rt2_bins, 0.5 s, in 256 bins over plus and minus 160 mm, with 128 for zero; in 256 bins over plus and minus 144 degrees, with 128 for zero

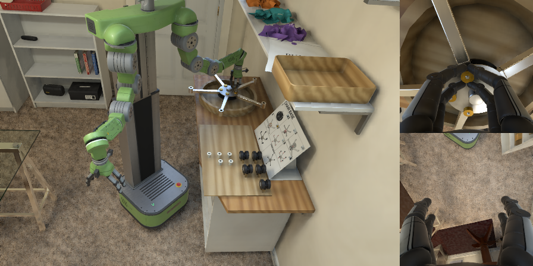R 326 -510 976, 0 0 -100, 86 52 0, 126, tips 18 -74 147, 18 74 147, -18 74 147, -18 -74 147. L 112 724 877, 0 0 -100, 87 -49 0, 0, tips 18 8 146, 18 -7 146, -18 -8 146, -18 9 146. Base. Camera 1109 -856 1978, -48 59 -65, 73 68 7

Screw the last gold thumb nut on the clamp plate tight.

0 128 128 128 128 128 128 0 128 128 128 128 128 128 128 128 128 128 128 128 128 128 128 128 128 182 237 128 128 128 128 128 128 128 128 128 128 129 128 128 128 128
